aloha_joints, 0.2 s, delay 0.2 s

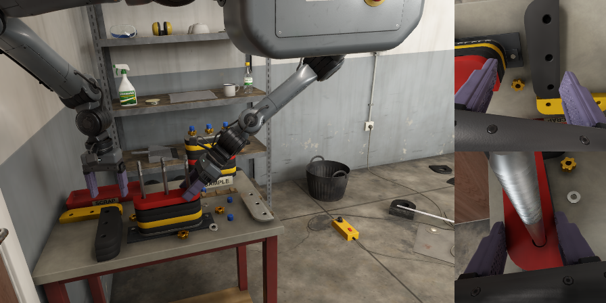R joints 55 -3 -120 74 -7 -9 -118, 294 249 124, -1 74 -67, 100 1 0, 57. L joints 61 84 -106 110 -48 -17 95, 275 464 170, -1 0 -100, 27 96 0, 76. Torso joints 641. Base. Camera -571 305 573, 91 -20 -36, -24 -97 -5
[1.069, 1.461, -1.846, 1.915, -0.846, -0.288, 1.652, 0.81, 0.955, -0.060, -2.096, 1.283, -0.124, -0.153, -2.060, 0.61, 0.641, 0.000, 0.000, 0.000]

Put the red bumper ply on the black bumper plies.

[1.044, 1.399, -1.951, 1.761, -0.689, -0.235, 1.870, 0.81, 0.941, -0.059, -2.101, 1.265, -0.099, -0.135, -2.074, 0.78, 0.641, 0.000, 0.000, 0.000]
